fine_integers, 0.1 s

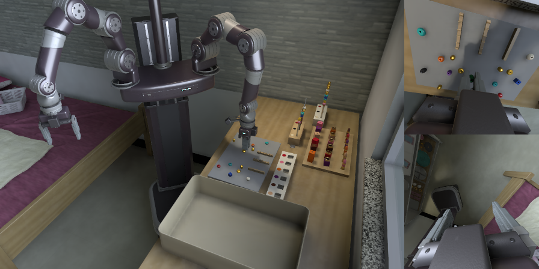R 309 -447 300, 0 0 -100, 0 -100 0, 94. L 306 305 72, 0 0 -100, 77 -64 0, 12. Base. Camera 1321 -139 951, -79 18 -59, 26 97 -4
30908,-44721,29992,-31394,-3,41,9400,30564,30500,7244,-28445,-13318,-64,1198,0,0,0

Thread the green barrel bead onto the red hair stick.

30895,-44684,30027,-31408,-1,15,9400,29088,34910,10512,-28418,-13319,-2,0,-1,-4,-4
